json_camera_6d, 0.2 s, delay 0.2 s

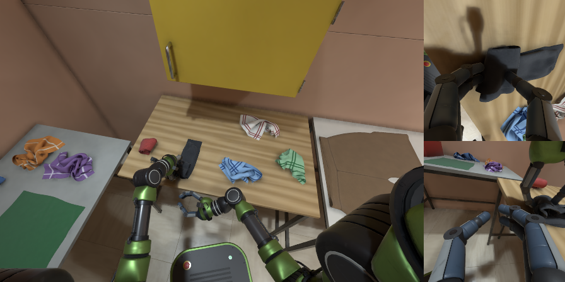R -130 261 791, -92 -16 37, 29 -90 33, 14, tips 0 -16 145, 12 15 147, -12 15 147. L -164 133 871, 15 28 95, 42 -88 20, 35, tips 0 26 146, 12 -26 146, -12 -27 146. Base. Head -9 54. Camera 1595, 0 -58 -81
{"right": {"position": [-0.130, 0.261, 0.791], "rotation": [-0.281, -0.405, -0.870, 0.286, -0.901, 0.327], "gripper": 0.014, "thumb": [0.000, -0.016, 0.145], "index": [0.012, 0.015, 0.147], "middle": [-0.012, 0.015, 0.147]}, "left": {"position": [-0.164, 0.133, 0.871], "rotation": [-0.893, -0.370, 0.257, 0.423, -0.885, 0.197], "gripper": 0.035, "thumb": [0.000, 0.026, 0.146], "index": [0.012, -0.026, 0.146], "middle": [-0.012, -0.027, 0.146]}, "base": [0.000, 0.000, 0.000], "head": [-0.152, 0.951]}

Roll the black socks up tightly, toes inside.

{"right": {"position": [-0.130, 0.260, 0.791], "rotation": [-0.281, -0.405, -0.870, 0.286, -0.901, 0.327], "gripper": 0.014, "thumb": [0.000, -0.017, 0.146], "index": [0.012, 0.015, 0.147], "middle": [-0.012, 0.015, 0.147]}, "left": {"position": [-0.162, 0.132, 0.873], "rotation": [-0.892, -0.367, 0.262, 0.412, -0.900, 0.140], "gripper": 0.025, "thumb": [0.000, 0.020, 0.144], "index": [0.012, -0.020, 0.146], "middle": [-0.012, -0.021, 0.146]}, "base": [0.000, 0.000, 0.000], "head": [-0.152, 0.949]}
